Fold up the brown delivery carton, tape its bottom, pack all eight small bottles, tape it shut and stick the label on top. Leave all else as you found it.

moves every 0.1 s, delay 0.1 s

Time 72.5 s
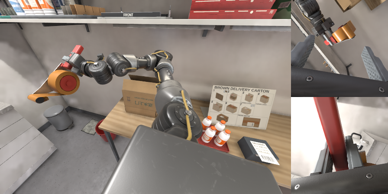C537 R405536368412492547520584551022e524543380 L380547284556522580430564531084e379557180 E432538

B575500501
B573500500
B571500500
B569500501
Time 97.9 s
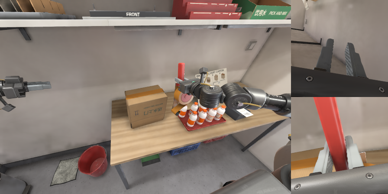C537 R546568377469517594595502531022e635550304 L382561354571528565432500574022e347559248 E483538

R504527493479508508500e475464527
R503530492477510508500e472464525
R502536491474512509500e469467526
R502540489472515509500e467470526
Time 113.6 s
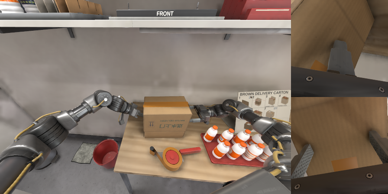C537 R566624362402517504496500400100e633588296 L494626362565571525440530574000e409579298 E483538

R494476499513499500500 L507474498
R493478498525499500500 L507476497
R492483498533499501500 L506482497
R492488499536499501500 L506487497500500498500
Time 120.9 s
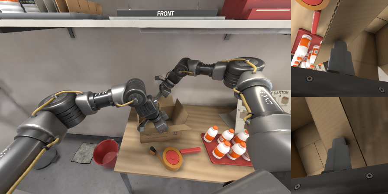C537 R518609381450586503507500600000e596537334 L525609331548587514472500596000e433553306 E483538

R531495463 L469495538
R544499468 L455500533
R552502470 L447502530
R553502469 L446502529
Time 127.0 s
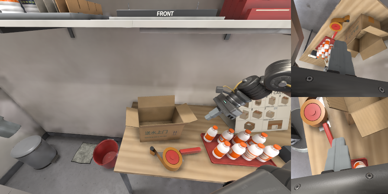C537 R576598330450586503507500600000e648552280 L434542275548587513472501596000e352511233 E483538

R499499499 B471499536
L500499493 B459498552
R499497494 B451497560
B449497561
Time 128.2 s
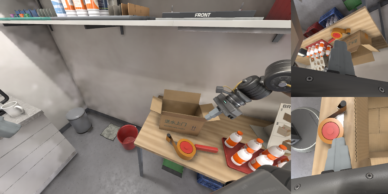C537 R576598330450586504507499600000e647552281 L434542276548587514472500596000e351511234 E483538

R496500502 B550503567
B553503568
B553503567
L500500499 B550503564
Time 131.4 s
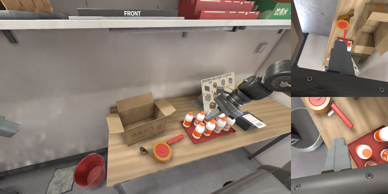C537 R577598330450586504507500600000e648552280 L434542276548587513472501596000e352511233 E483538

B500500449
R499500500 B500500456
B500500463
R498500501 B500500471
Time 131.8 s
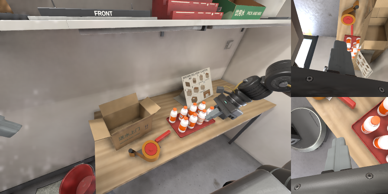C537 R576598330450586504507500600000e648552280 L434542276548587513472500596000e352511233 E483538

L499500499 B500500479
B500500487
R499500500
hold
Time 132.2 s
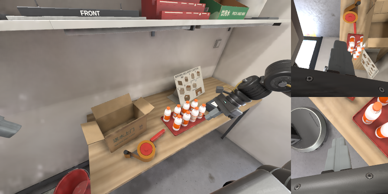C537 R576598330450586504507500600000e647552281 L434542276548587513472500596000e352511233 E483538

hold
hold
hold
hold
R500501500 L500501500
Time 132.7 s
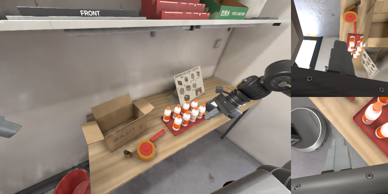C537 R576598330450586504507500600000e648552281 L434542276548587514472500596000e352511233 E483538

R500505500e500506500 L500506500e500506500
R500512500e500512500 L500512500e500512500
R500518500e500519500 L500518500e500518500
R500522500e500521500 L500522500e500522500
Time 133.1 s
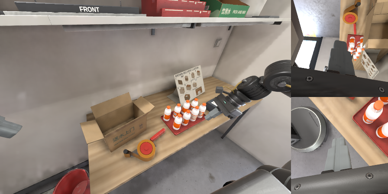C537 R576598330450586504507500600000e648552281 L434542276548587514472500596000e352511233 E483538

R500527500e500524499 L500527500e499525500
R500527500e500524499 L500527500e499525500
R500525500e500524499 L500525500e499525500
R500523500e500524500 L500523500e500524500
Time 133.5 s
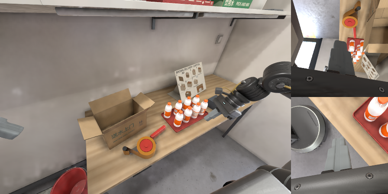C537 R576599330450586504507500600000e648552281 L434543276548587513472500596000e352512233 E483538

R500524500e500524500 L500524500e500525500
R500524500e500524500 L500525500e500525500
R499524500e500524500 L500524500e500524500
R499523500e500524500 L500523500e500524500
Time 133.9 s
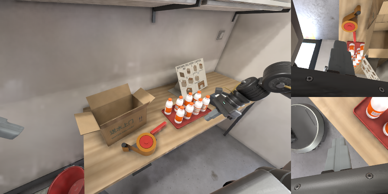C537 R576599330450586503507500600000e648552280 L434543276548587514472500596000e352512233 E483538

R500524500e500525500 L500524499e500524500
R500524499e500525500 L500525499e500525500
R500524500e500525500 L500525500e500525500
R500524500e500524500 L500524500e500524500
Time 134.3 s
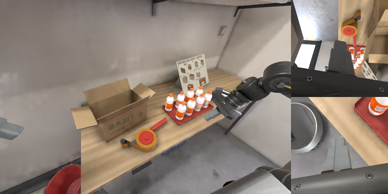C537 R576599330450586504507500600000e648551281 L434543276548587514472500596000e352511233 E483538

R500525500e500524500 L499524500e500524500
R500524500e500524500 L500523500e500523500
R500523499e500524500 L500523500e500523500
R500520500e500523500 L500521500e501522500
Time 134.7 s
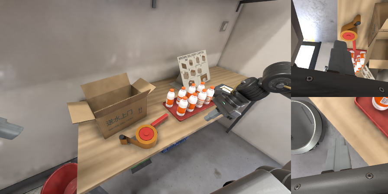C537 R576599330450586504507500600000e648552281 L434543276548587514472500596000e352512233 E483538

R500516500e500521501 L500516500e502519500
R500511500e500514501 L500510500e502513500
hold
hold
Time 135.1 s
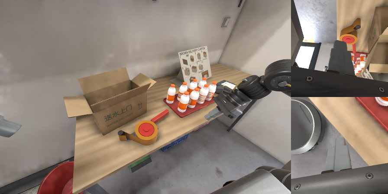C537 R576597330450586504507500600000e648552281 L434541276548587513472500596000e352511233 E483538

hold
hold
hold
R490494502500504499510
R478486506500509498519
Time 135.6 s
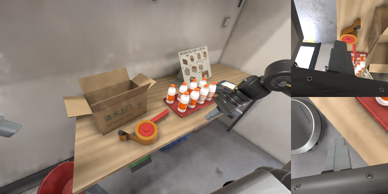C537 R575597330450587504508500600000e647551281 L434542276548587513472500596000e352511233 E483538

R464475512500515497500
R455468517500519497518e480463535
R452462521500521497500
R455460524500521498509
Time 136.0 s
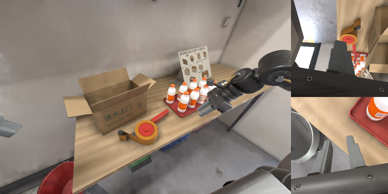C537 R559585337457589516532499595028e640538295 L434542276548587513472500596000e352511233 E483538

R457460527500521499500
R460460531501522500509e459448528
R461461535502524500500e455442521
R464462539503526500510e451443516
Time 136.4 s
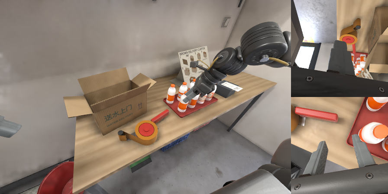C537 R544571347463589526555498583046e623517307 L434542276548587513472500596000e352511233 E483538

R469468543504528501500e451451513
R476478547505530503500e453464512
R487496549506531504500e462481515
R499515547507531505500
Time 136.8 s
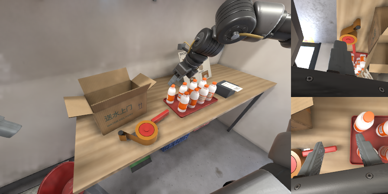C537 R533560367477586545586496551056e605502313 L434542276548587514472500596000e352511234 E483538

R511535540507528505500
R518547532507524505500
R520546521505518504500
R516536512504511503500
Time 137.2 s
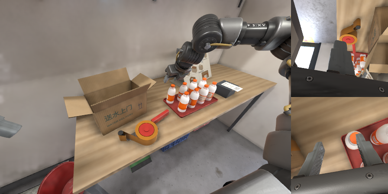C537 R536574379488581557597498522056e601509321 L434542276548587514472500596000e352511233 E483538

R510520505502506502500 L500500499
R504508501
hold
hold
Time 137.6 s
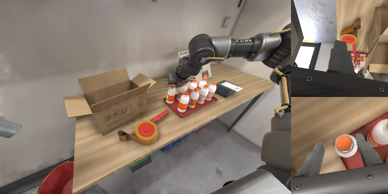C537 R540581382491580560599501515056e602513322 L434542276548587514472500596000e352511233 E483538

hold
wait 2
R502501500
hold
hold
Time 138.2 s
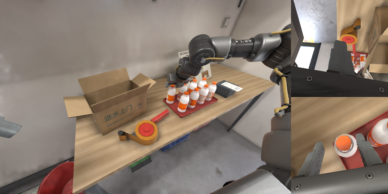C537 R540581382491580560599500515056e603513322 L434542276548587513472500596000e352511233 E483538

hold
hold
R503492499
R506488499e504492493
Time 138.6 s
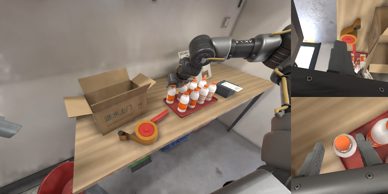C537 R541581381491580559599500515056e603513321 L434542276548587513472500596000e352511233 E483538

R505495499
R502507500500500500460
R500511500500500500460
R500506501500500500460
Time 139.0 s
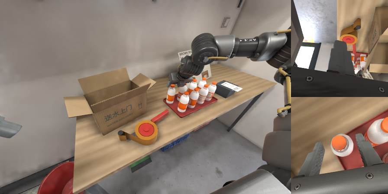C537 R542581381491580560599500515047e604513321 L434542276548587513472500596000e352511233 E483538

R500501500500500500460
R500499499500500500460
hold
R499497500
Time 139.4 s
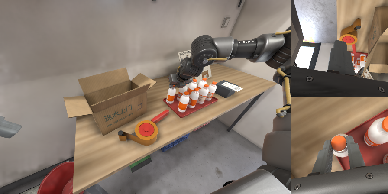C537 R542581381491580560599500515025e604513321 L434542276548587513472500596000e352511233 E483538

R499484500
R498468501501499500500
R492451504501496500500
R486440507500493500500e490474488
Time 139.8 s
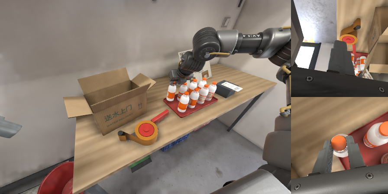C537 R541571382490580560599500517025e603508318 L434542276548587513472500596000e352511233 E483538

R482434510500492500500e485471488
R480433511501491500500e481471489
R477433512501490500500e476470489
R475436513501488500500e470467487
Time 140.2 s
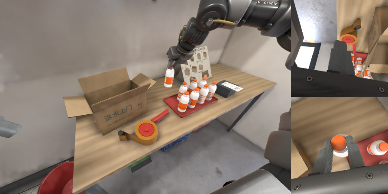C537 R533544386482580557596500529025e596496314 L434542276548587513472500596000e352511233 E483538

R468449517501485500500e466475494
R460464519501483500500e463486503
R450482516501482500500e460495510
R442493507501483500500e460499510
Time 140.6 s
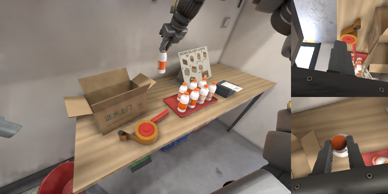C537 R517529393470580552587500550025e580489314 L434542276548587514472500596000e352511233 E483538

R438499489501489500500e465498506
R437499472501495501500e468494500
R438498462e468491496
R440499460500499500500e464490494
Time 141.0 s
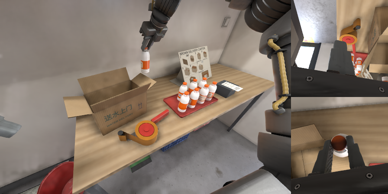C537 R492528385464579549581500559025e566487315 L434542276548587513472500596000e352511233 E483538

R442500461e461491492
R444502463e460493491
R445501465e459494490
R446501465e457495488
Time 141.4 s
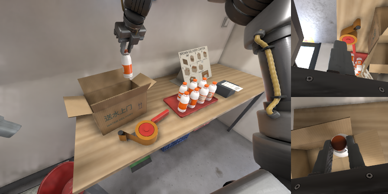C537 R469529370464580549581500559025e550484312 L434542276548587513472500596000e352511233 E483538

R447501465e456497486
R448502465e455499483
R448501466e453500480
R450504467e454502480
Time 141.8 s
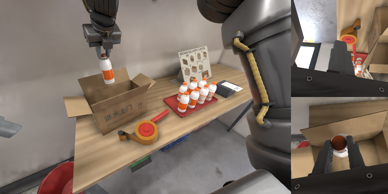C537 R448530357465580549581500559025e531483305 L434542276548587513472500596000e352511233 E483538

R460515474e466506489
R474526482e480510500
R489522492e492509504
Re498504502
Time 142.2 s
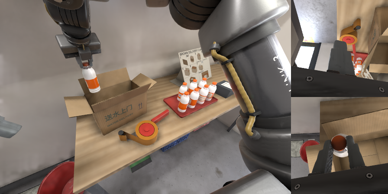C537 R436538349464580549581500559025e521486303 L434542276548587513472501596000e352511233 E483538

hold
R501498499
hold
hold
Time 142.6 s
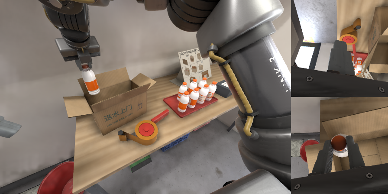C537 R436538349464580549581500559025e521486304 L434542276548587514472500596000e352511233 E483538

hold
R501499501
hold
hold
hold
